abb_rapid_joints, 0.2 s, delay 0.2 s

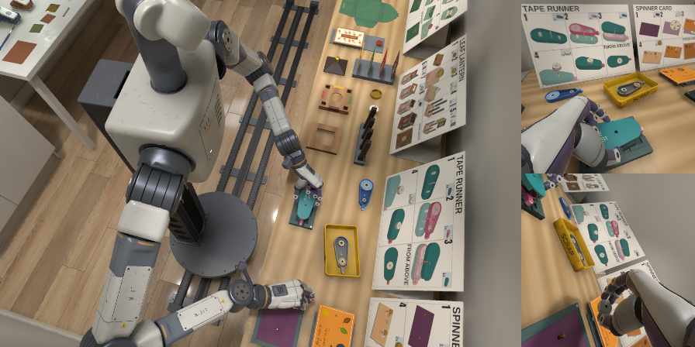R joints -21 68 -26 118 -45 -26 74, 437 -326 880, 55 -15 -82, 74 53 40, 20, tips 15 29 124, 24 64 125, 6 65 125, -10 42 56, -22 42 51. L joints 16 36 -61 114 8 -44 80, 412 1 851, -3 -57 -82, -100 8 -2, 31, tips 16 -15 124, 15 -77 125, 6 -45 63, -10 -43 56, -22 -41 51. Torso joints 794. Base. Camera 344 -465 1942, -9 44 -89, 98 19 0
T_ROB_R: MoveAbsJ [-21.3,67.8,-25.6,118.5,-44.6,-25.6,74.3], vmax, fine, tool0;
T_ROB_R: g_MoveTo 20.0;
T_ROB_R: Set_thumb [15.0,29.3,124.4];
T_ROB_R: Set_index [23.6,63.8,124.8];
T_ROB_R: Set_middle [5.6,64.8,125.3];
T_ROB_R: Set_ring [-10.4,42.5,56.1];
T_ROB_R: Set_little [-22.0,42.0,51.1];
T_ROB_L: MoveAbsJ [16.1,36.0,-61.1,114.1,7.8,-44.0,79.6], vmax, fine, tool0;
T_ROB_L: g_MoveTo 30.5;
T_ROB_L: Set_thumb [15.9,-15.0,124.2];
T_ROB_L: Set_index [15.5,-76.5,125.3];
T_ROB_L: Set_middle [6.4,-44.5,63.1];
T_ROB_L: Set_ring [-10.1,-42.7,56.1];
T_ROB_L: Set_little [-21.8,-41.3,51.1];
Set_torso [793.6];
Set_base [0.0,0.0,0.0];

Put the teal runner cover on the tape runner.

T_ROB_R: g_MoveTo 5.2;
T_ROB_R: Set_thumb [16.4,43.1,120.9];
T_ROB_R: Set_index [22.7,55.7,122.2];
T_ROB_R: Set_middle [5.6,60.5,123.9];
T_ROB_R: Set_ring [-10.6,42.6,55.7];
T_ROB_R: Set_little [-21.6,42.1,51.2];
T_ROB_L: MoveAbsJ [15.4,35.6,-61.1,112.5,7.1,-42.6,79.5], vmax, fine, tool0;
T_ROB_L: g_MoveTo 15.3;
T_ROB_L: Set_thumb [17.1,-29.9,122.2];
T_ROB_L: Set_index [16.0,-63.9,123.4];
T_ROB_L: Set_middle [6.4,-44.6,63.1];
T_ROB_L: Set_ring [-10.6,-42.2,56.5];
T_ROB_L: Set_little [-21.0,-40.4,51.9];
Set_base [0.0,0.1,0.0];
